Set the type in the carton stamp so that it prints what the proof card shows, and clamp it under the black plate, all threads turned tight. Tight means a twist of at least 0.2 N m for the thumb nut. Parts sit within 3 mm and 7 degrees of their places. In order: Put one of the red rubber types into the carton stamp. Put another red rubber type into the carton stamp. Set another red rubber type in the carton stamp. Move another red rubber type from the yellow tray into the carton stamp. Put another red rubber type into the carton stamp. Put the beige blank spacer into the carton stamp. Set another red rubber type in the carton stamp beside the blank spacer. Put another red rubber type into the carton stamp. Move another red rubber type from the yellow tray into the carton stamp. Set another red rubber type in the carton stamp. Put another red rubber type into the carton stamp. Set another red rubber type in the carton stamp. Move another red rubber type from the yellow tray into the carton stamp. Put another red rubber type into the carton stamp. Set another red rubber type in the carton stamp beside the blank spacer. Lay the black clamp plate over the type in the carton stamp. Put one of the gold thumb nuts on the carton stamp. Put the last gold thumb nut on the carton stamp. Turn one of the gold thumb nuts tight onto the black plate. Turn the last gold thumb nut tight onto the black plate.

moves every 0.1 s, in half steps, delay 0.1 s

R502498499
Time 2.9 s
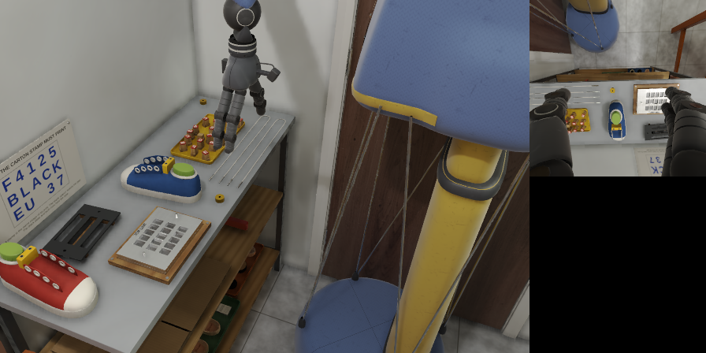C538 R489647485500600500456500410152t500408677i515590678m485590678e477531587

B500501502
B500504507
B499508515
B498512523
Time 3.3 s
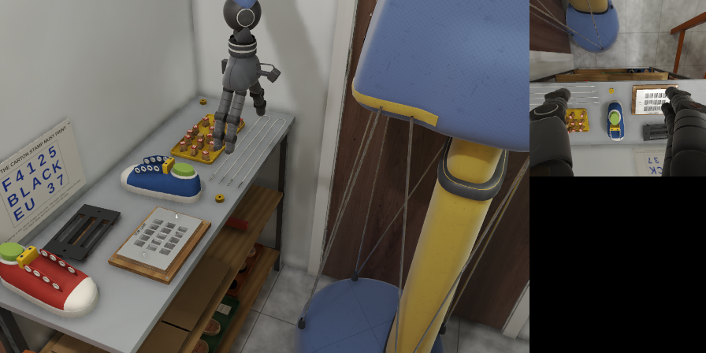C538 R489647484500600500457500410152t500408677i515590678m485590678e476531585

B498516530
B498520537
B497524545
B496527551
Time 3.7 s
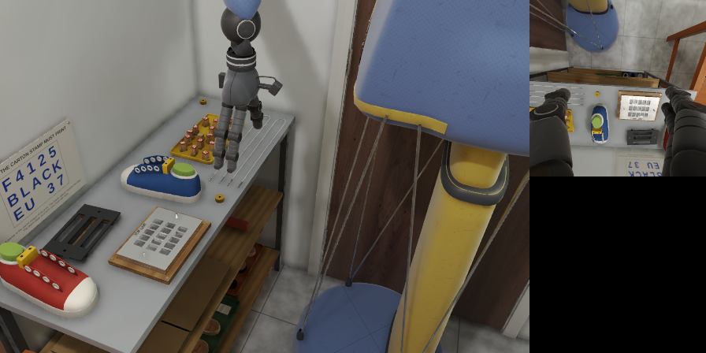C538 R490647464500600500466500406152t500408677i515590678m485590678e468531567

B495530557
B495533563
B494536568
B494539573
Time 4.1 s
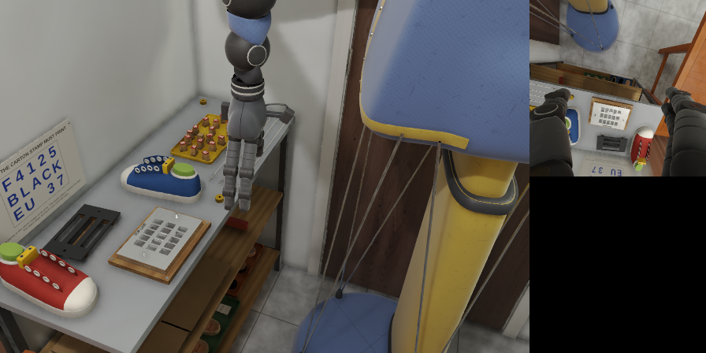C538 R495647432500600500483500401152t500408677i515590678m485590678e456531532

B494540576
B493542580
B492543582
B492544583
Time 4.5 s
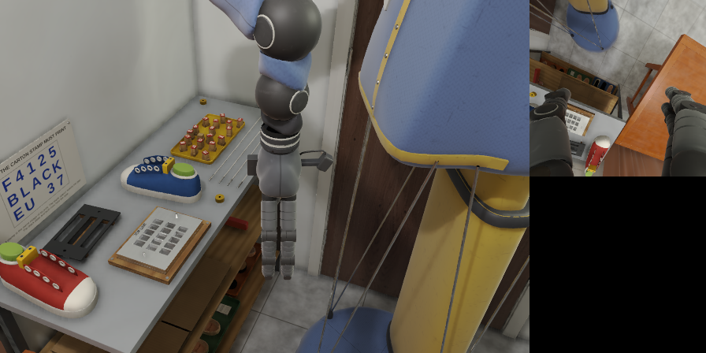C538 R511647392500600500506500400152t500408677i515590678m485590678e450531481

B492545586
B492545586
B492545585
B493545584
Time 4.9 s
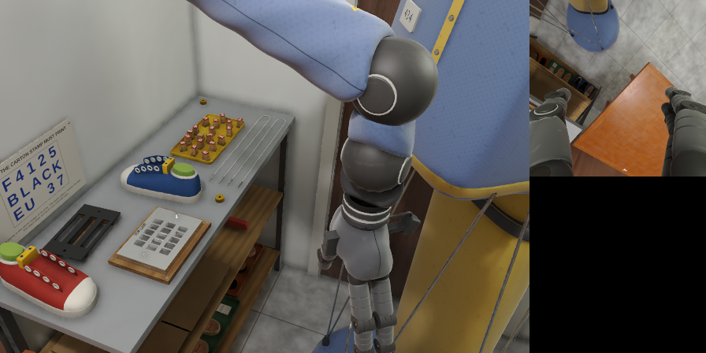C538 R538647353500600501531500405152t500408677i515590678m485590678e457531425

B493543582
B492543581
B493541578
B494538573
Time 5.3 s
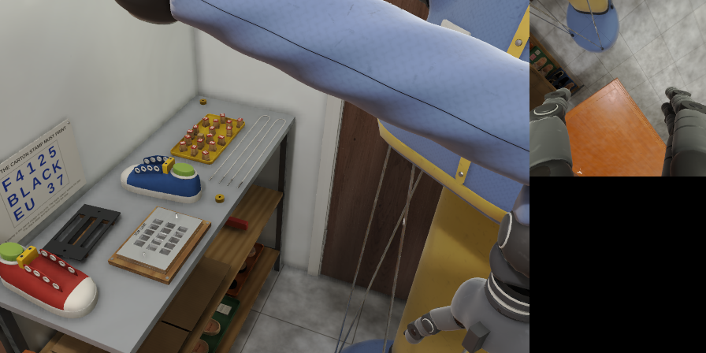C538 R573647323500600501553501415152t500408677i515590678m485590678e477531372

B494537570
B494535565
B495531559
B496528553
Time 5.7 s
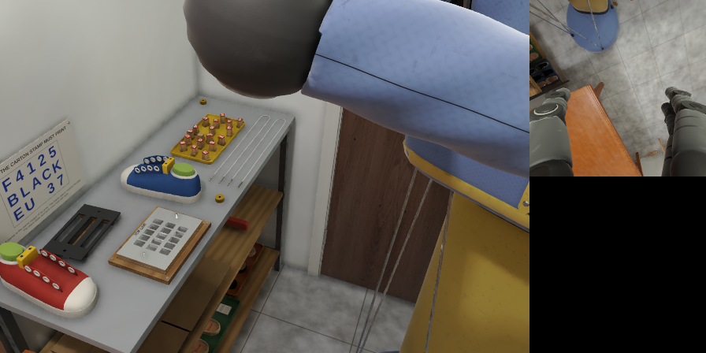C538 R606647305500600501569501427152t500408677i515590678m485590678e503531333

B497525547
B497521540
B497517532
B498513525
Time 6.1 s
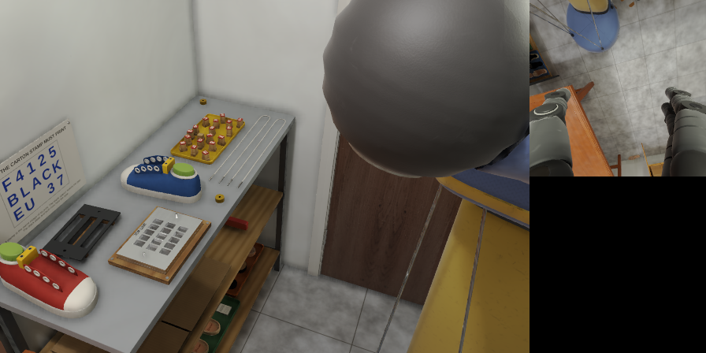C538 R630647297500600501578501437152t500408677i515590678m485590678e525531310

B499509518
B500505510
R499498503
hold
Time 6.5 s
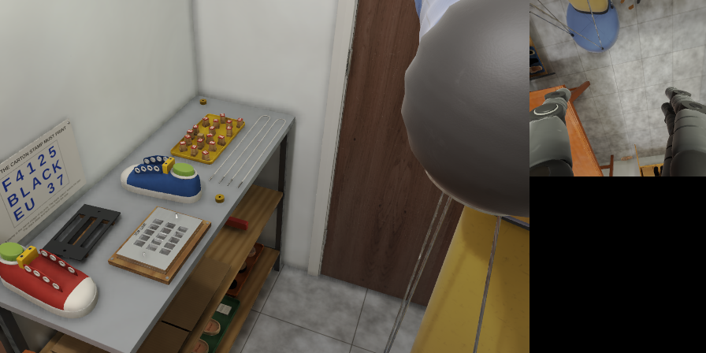C538 R638647296500600501581501441152t500408677i515590678m485590678e535531302

hold
hold
hold
hold
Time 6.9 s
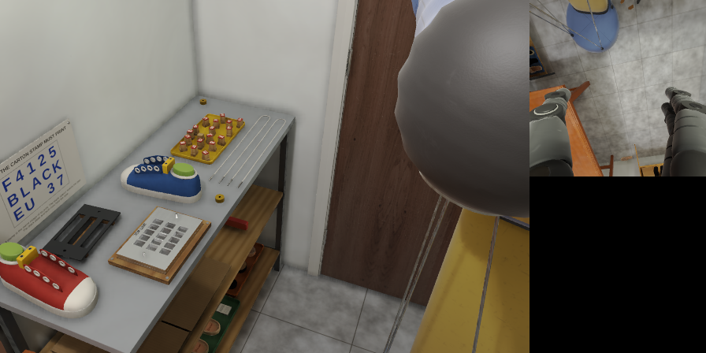C538 R637647296500600501580500441152t500408677i515590678m485590678e535531302

hold
hold
R499498503
hold
R498498501502500499500
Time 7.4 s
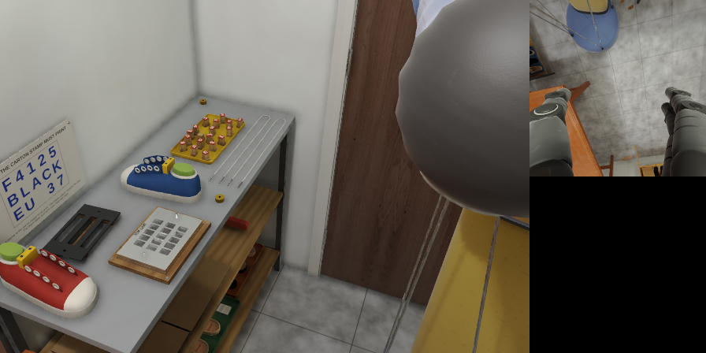C538 R637647296500600501580500441152t500408677i515590678m485590678e535531302

R496498501
R494498500501502497500
R494496500
R494496500501502497500
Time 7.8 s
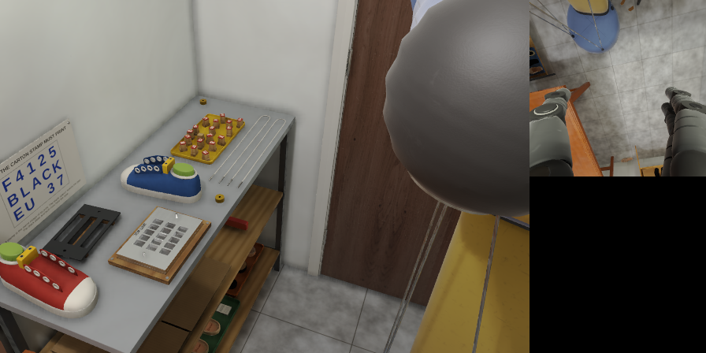C538 R636647296501600501580500440152t500408677i515590678m485590678e533531303

R494498502501500497500
R493498503503500497500
R490496502503502497500
R487496501503502497500
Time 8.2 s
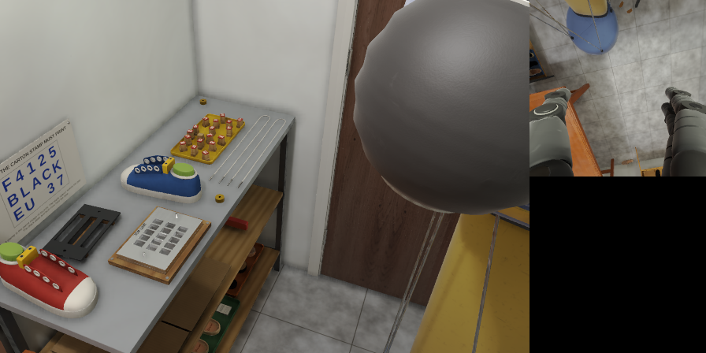C538 R634647296503600503580499440152t500408677i515590678m485590678e529532304

R487498501503502497500
R485498501503502497500e464518512
R485498501502502495500
R484498502502502495500
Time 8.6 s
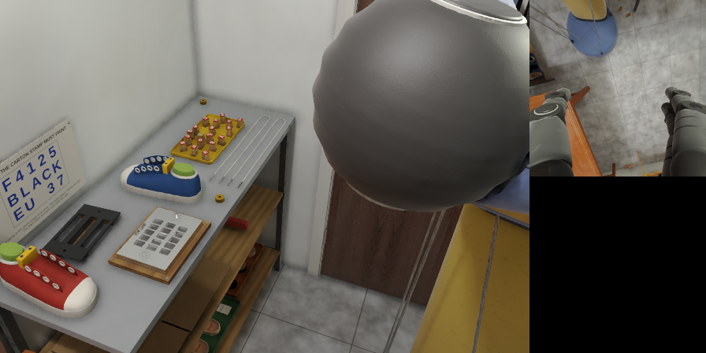C538 R631646296506600505579498438152t500408677i515590678m485590678e523534306

R484496502504502494500
R482496503504502494500
R481498501504502494500
R480498503504502494500
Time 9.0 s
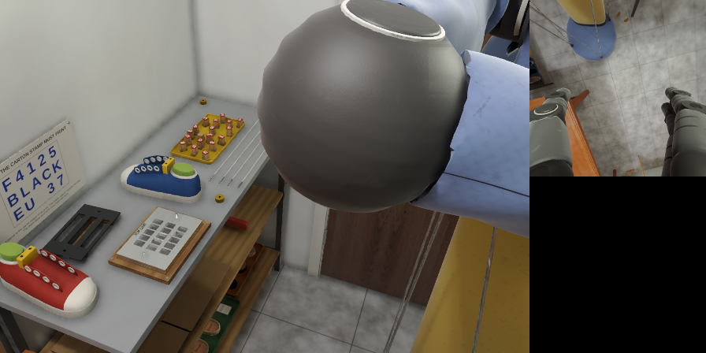C538 R627646296510599507578496437152t500408677i515590678m485590678e516537309

R480498503504502494500e455522522
R477498502504502494500e457526523
R475498501504504494500
R475498503503504492500
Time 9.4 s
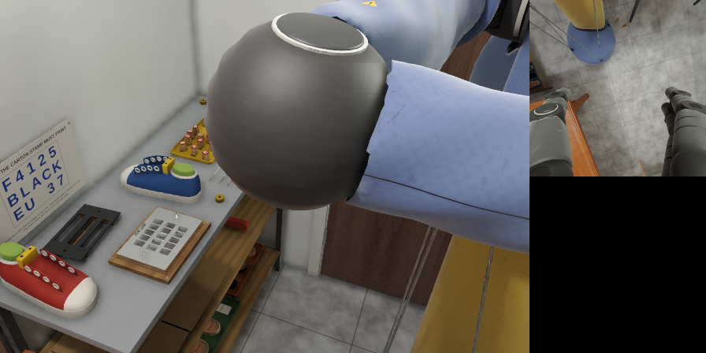C538 R622646297515598510577495436152t500408677i515590678m485590678e507541314

R474500506505502492500
R474500506505502492500
R472498504503504492500
R472498504503504492500
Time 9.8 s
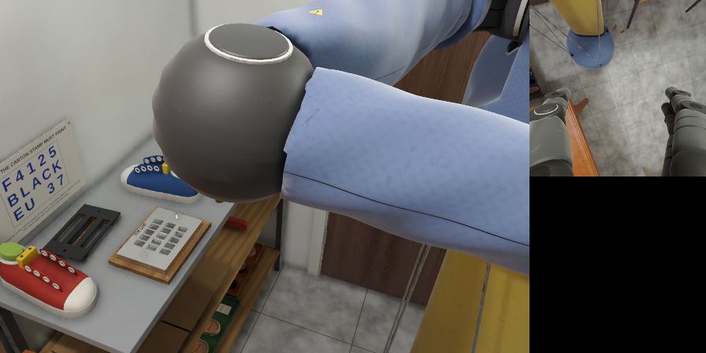C538 R617646297521597513575492434152t500408677i515590678m485590678e498545320

R471500507505504492500e450530538
R469500508505504492500e449534539
R467500509505504490500
R467500509503504490500
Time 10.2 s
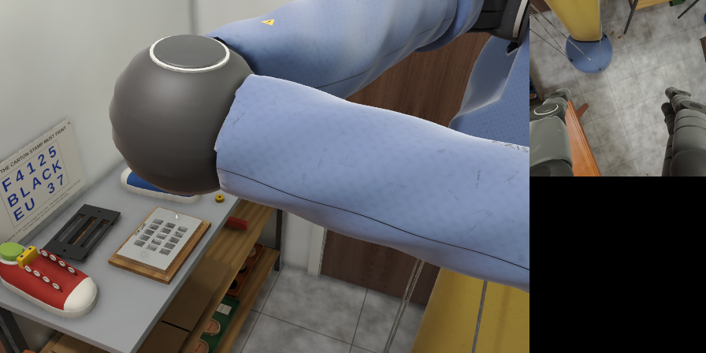C538 R610646299528595515572490432152t500408677i515590678m485590678e488550328

R466502511503504490500
R466502511505504490500
R464502512505504490500
R462502513503504490500
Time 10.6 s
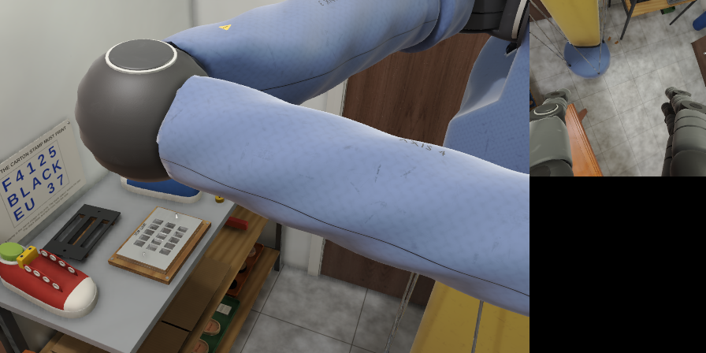C538 R602646301535592516569486429152t500408677i515590678m485590678e477555338

R461502515503504490500e452530559
R462504517503504490500e455534560
R460504520503506490500
R460504520503506490500
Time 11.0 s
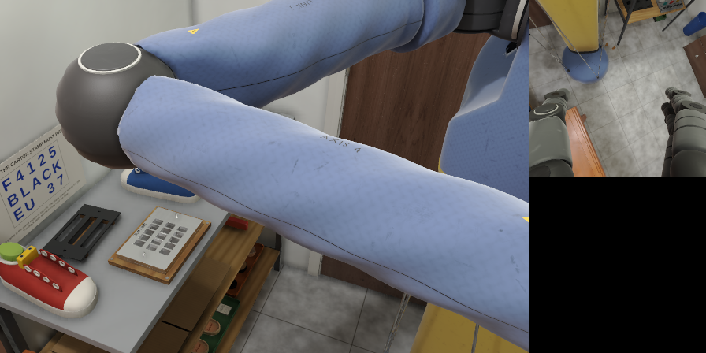C538 R593647304543589516566482427152t500408677i515590678m485590678e468560350

R459504520502504489500
R459504520502504489500
R457504521502506489500
R458504525503506490500
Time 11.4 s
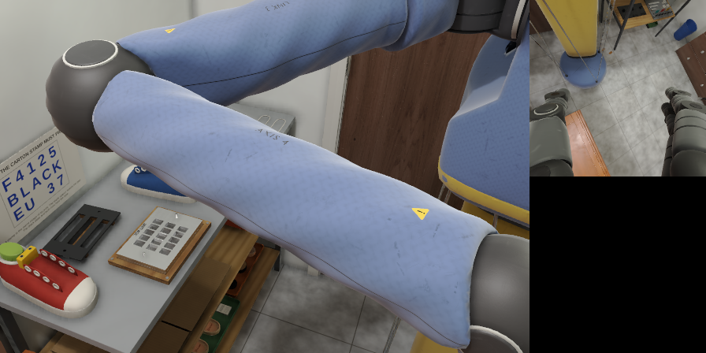C538 R584648308550585516561478424152t500408677i515590678m485590678e458565365

R457506527503506490500e464528580
R457504527500506489500e466528584
R456504530500506489500e467524588
R457504532500506489500
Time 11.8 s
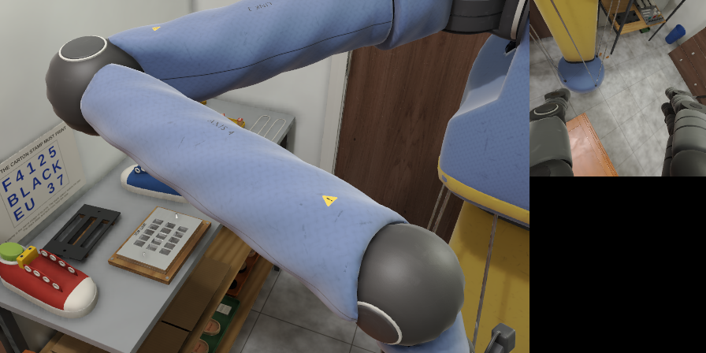C538 R574649314558580514556474421152t500408677i515590678m485590678e451570381

R457506534501506491500
R457506534501506491500
R455504534500508489500
R457504538498508490500
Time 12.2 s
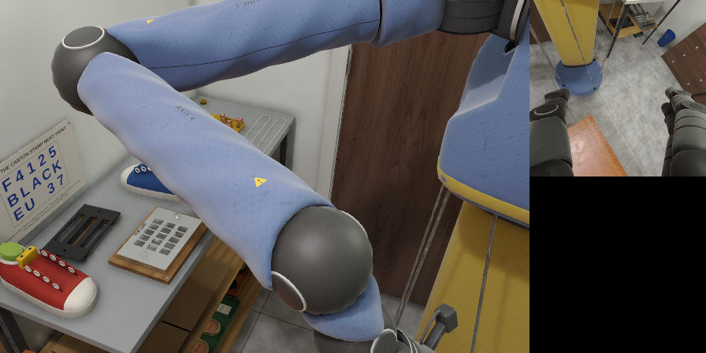C538 R565650321564576511550470419152t500408677i515590678m485590678e446573399

R456504541499506492500
R456502541499506492500e488512592
R458502542499508492500
R460504546499508492500
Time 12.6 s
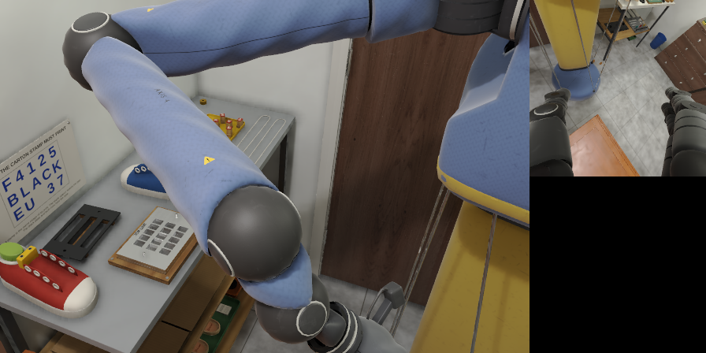C538 R555651329570571506543465417152t500408677i515590678m485590678e442575418

R458502546497506493500
R458502546497506493500
R459502548498508494500
R462500551498508494500
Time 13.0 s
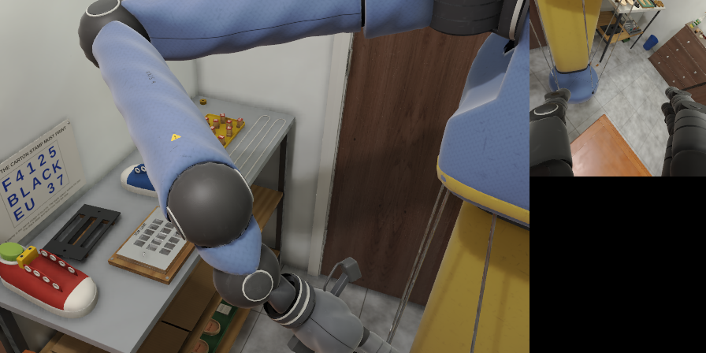C538 R545652339574567501536461415152t500408677i515590678m485590678e441575438

R462498551498508494500
R463500553498508494500
R463500553498508494500
R463498555497508497500e517486594
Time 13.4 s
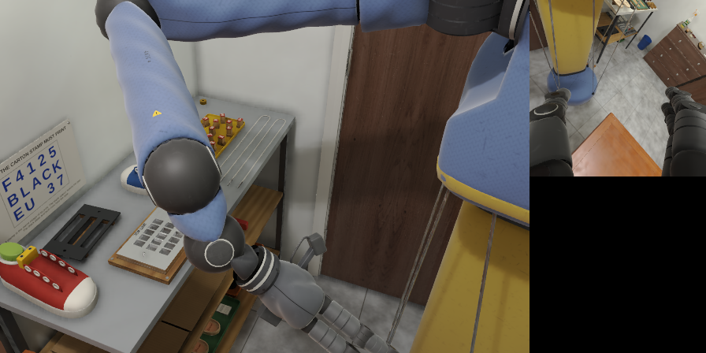C538 R537652350577564495529458414152t500408677i515590678m485590678e443572458

R463498555497508497500e520486591
R463500555499510498500e523484588
R463502555499512498500
R463506555500512500500
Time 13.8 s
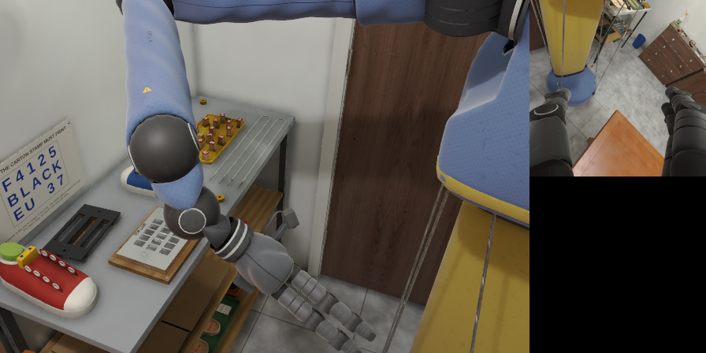C538 R528652361578562488522456413152t500408677i515590678m485590678e447569477

R463508555501512502500
R463508555501514502500
R460510558501516504500
R461510560502516506500
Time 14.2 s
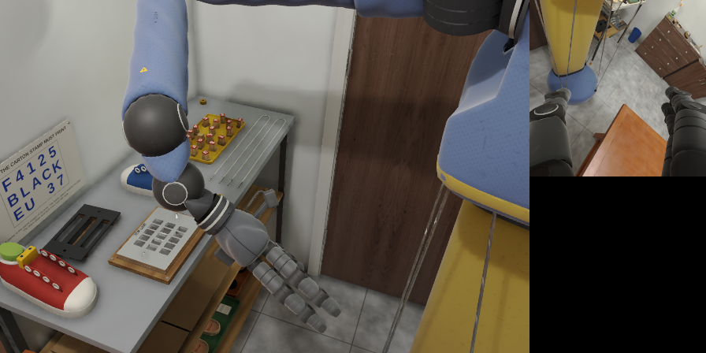C538 R520654373576562481514456411152t500408677i515590678m485590678e453563494

R461510560504516505500
R461510560505516507500
R457512561505516509500
R458508563505516509500
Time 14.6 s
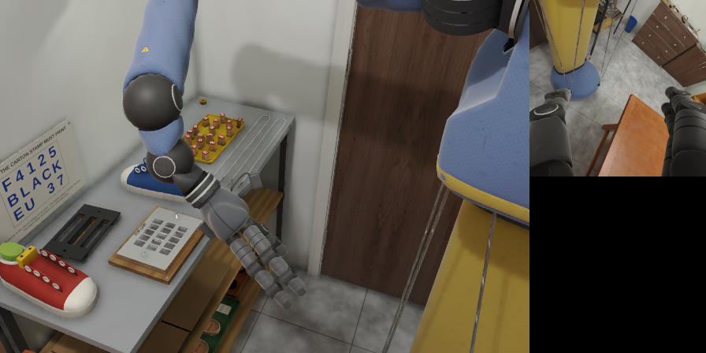C538 R510657385571566473505458409152t500408677i515590678m485590678e461554509

R459506565507516508500e539448556
R461504566508514510500e536442548
R458502570509514512500e538436543
R458496570506514510500
